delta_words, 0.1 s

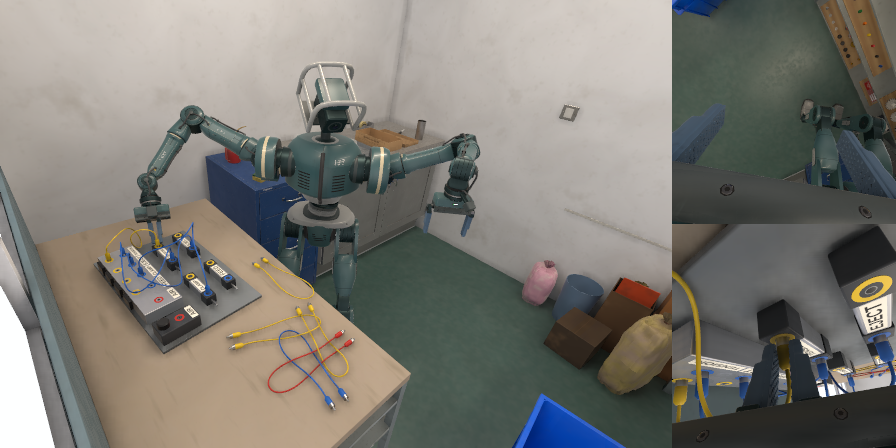R -570 754 1037, 28 75 -60, 90 1 43, 12. L 392 574 945, 0 100 0, -100 0 4, 110. Base. Camera 817, 4 52 85, 100 -8 0

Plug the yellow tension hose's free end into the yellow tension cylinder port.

R right 0 open 12 L right 0 B500500500
